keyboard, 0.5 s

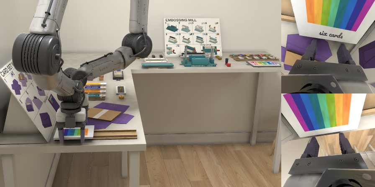R -233 553 1197, 0 100 0, 100 0 8, 60. L -244 552 1354, 0 100 0, -100 0 -7, 60. Base. Camera 1384, 0 31 95, 100 -1 0

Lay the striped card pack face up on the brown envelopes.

R> a1 r2 w10 L> d1 r1 s9
